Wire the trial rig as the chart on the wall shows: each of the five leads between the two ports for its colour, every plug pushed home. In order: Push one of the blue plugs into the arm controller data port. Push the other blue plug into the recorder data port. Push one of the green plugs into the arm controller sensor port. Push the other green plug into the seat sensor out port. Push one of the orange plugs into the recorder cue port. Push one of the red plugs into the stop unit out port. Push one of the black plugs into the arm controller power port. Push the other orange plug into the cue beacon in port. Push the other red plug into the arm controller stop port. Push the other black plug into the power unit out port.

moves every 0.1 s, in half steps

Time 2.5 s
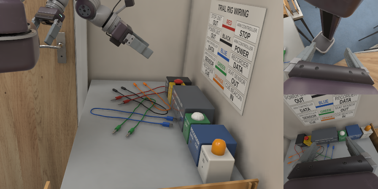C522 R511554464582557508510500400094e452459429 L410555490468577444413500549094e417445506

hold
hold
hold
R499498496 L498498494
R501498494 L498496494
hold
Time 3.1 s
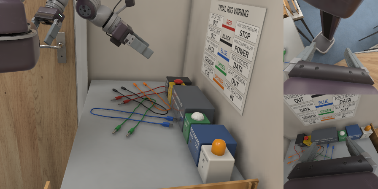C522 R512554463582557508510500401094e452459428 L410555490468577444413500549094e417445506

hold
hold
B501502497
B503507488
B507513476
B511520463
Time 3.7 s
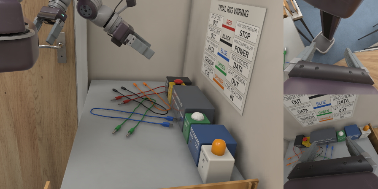C522 R513554462582557506508500400094e452459430 L412555491467577445414500551094e420445509

B514526452
B517531442
B520535434
B521537430
B522539427
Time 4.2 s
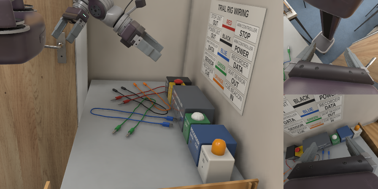C522 R521554455581557486484500401094e455459437 L430555507455577454429500570094e441445521

B523539426
B522538428
B520536432
L498498494 B519533437
B516528446
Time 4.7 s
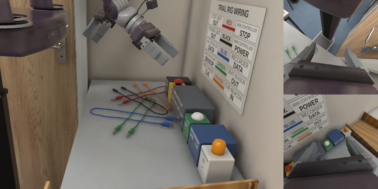C522 R528554444574557465458500409094e459459444 L455555518444576468450500587094e469445529

R496498495 B512523458
B509517469
B505510481
hold
hold
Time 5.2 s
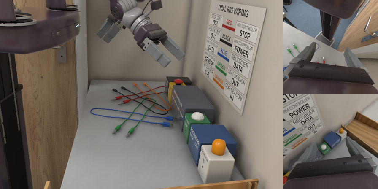C522 R530554439570557458449500414094e461459446 L465555521441576474460500591094e480445530

hold
hold
hold
hold
hold
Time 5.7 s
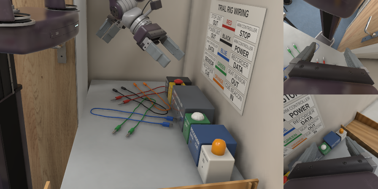C522 R530554439570557458449500414094e462459446 L465555520441576474459500591094e480445530

hold
hold
R498504497 L498504497
R499518498e500520500 L499518498e503520500
R499534498e500534500 L499534498e500534500
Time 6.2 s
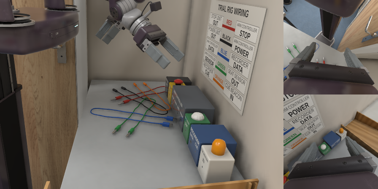C522 R530556439570557458449500414094e462461446 L465557520441577474459500591094e480447530

R497544500e501544502 L497544500e501546502
R497544500e501546502 L497546500e504546502
R497544500e501544502 L496544498e503544500
R499538498e500540500 L498538497e500540500
R498538497e500540500 L498538497e500540500
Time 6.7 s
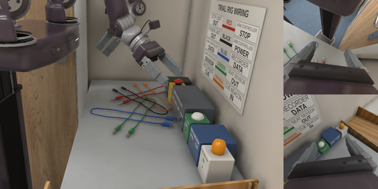C522 R530568439570557458449500414094e462473447 L465570520441576474459500591094e481460530

R498538497e500540500 L499538498e500540500
R499534498e499538498 L497534500e496536498
R499522498e495528496 L497522500e490528497
hold
R496500498 L498500497
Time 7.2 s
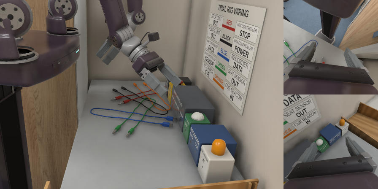C522 R530576439570557458449500414094e461481446 L465577520441576474459500591094e479467530

hold
hold
hold
R499506511500498500460
R500518526500496500460
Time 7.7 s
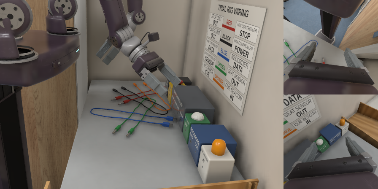C522 R530577440571557458449500414090e462482447 L465577520441576474459500591094e480467530

R501534547500492500460
R504550570500486500476
R504564588502482499500
R505570595502482499500
R508576595503482500500
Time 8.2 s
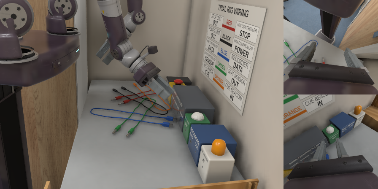C522 R532591460575557467460499408035e465496459 L465577520441577474459500591094e480467530

R508578589503482500500
R510578578502484499500
R513570563502486499500
R512554539501490502500
R508534517501494502500
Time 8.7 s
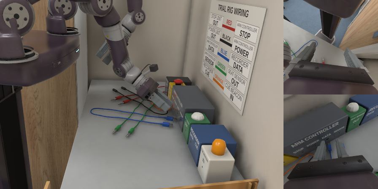C522 R536611479578557476471499404035e467517469 L465577520441577474459500591094e480467530

R502516503
hold
hold
hold
hold
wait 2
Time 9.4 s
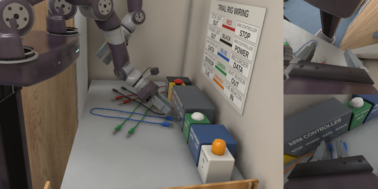C522 R536614479578558477472499404035e467519469 L465577520441576474459500591094e480467530

R500504500502498499500
R501512502
R504522502502498499500
R505530504500496500500
R504528502500496500500
